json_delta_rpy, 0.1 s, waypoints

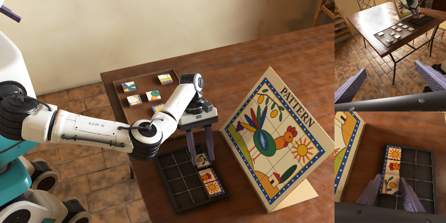R 495 -465 49, -21 -49 -85, -92 39 0, 49. L 274 363 237, 52 -66 -55, -79 -61 -2, 128. Camera -107 -948 1066, 47 51 -72, 74 -67 0

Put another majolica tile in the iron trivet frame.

{"right": {"position": {"x": -0.3, "y": -0.2, "z": -6.0}, "rotation": {"roll": 0.0, "pitch": 0.0, "yaw": 0.2}, "grip": 0.31}, "left": {"position": {"x": 0.2, "y": -0.2, "z": 0.0}}}
